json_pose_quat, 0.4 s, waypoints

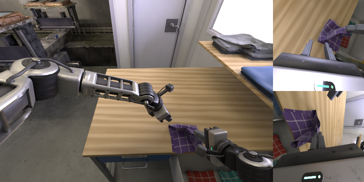R 354 -257 899, 76 13 -64, 63 11 77, 2. L 437 -141 916, 17 -55 -82, -96 -29 0, 39. Base. Head 0 43. Camera 123 0 1361, 73 0 -68, 0 -100 0
{"right": {"position": [0.354, -0.257, 0.899], "rotation": [0.275, 0.584, 0.691, 0.325], "gripper": 0.002}, "left": {"position": [0.437, -0.141, 0.916], "rotation": [0.177, 0.766, -0.569, 0.240], "gripper": 0.039}, "base": [0.000, 0.000, 0.000], "head": [-0.002, 0.750]}

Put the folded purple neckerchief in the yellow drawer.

{"right": {"position": [0.347, -0.207, 0.863], "rotation": [0.353, 0.657, 0.588, 0.312], "gripper": 0.001}, "left": {"position": [0.436, -0.141, 0.916]}}
